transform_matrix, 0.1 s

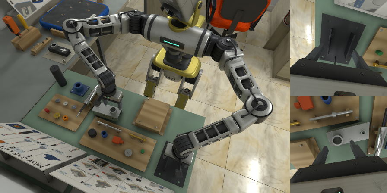R 396 -174 858, -1 -1 -100, 13 -99 1, 70. L 498 217 814, 0 0 -100, 7 -100 0, 90. Base. Camera 766 188 1665, -51 -25 -83, -45 89 1
right matrix: 0.991 0.130 -0.008 0.396 0.130 -0.992 -0.006 -0.174 -0.009 0.005 -1.000 0.858; gripper: 0.070
left matrix: 0.997 0.075 -0.003 0.498 0.075 -0.997 0.002 0.217 -0.003 -0.003 -1.000 0.814; gripper: 0.090
base: 0.000 0.000 0.000

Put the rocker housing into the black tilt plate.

right matrix: 0.991 0.137 0.000 0.408 0.137 -0.991 -0.001 -0.172 0.000 0.001 -1.000 0.854
left matrix: 0.997 0.076 -0.002 0.498 0.076 -0.997 0.002 0.217 -0.002 -0.002 -1.000 0.790
